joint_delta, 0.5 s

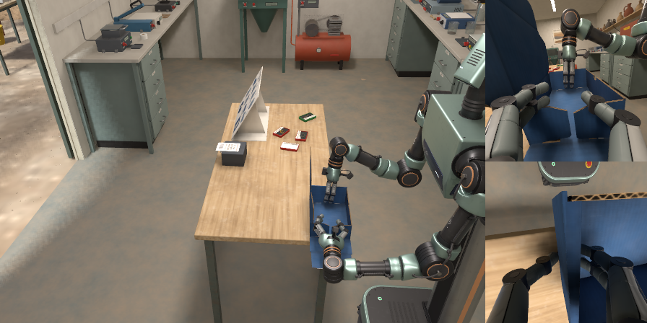R joints 3 -1 115 12 -110 -83, 440 -187 824, 13 20 -97, 3 98 21, 28, tips 0 -20 145, 12 25 147, -12 26 147. L joints 8 4 77 94 -93 -15, 450 32 883, -3 -100 1, -99 3 -17, 48, tips 0 32 145, 12 -34 147, -12 -32 146. Torso joints 702. Base. Camera 624 1211 1955, 11 -82 -56, -99 -10 -4

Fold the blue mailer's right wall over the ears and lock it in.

R499549494580514532472t500525488i500478492m500479493 L502501485497500493503t500502500i500500500m500498501 B500500500
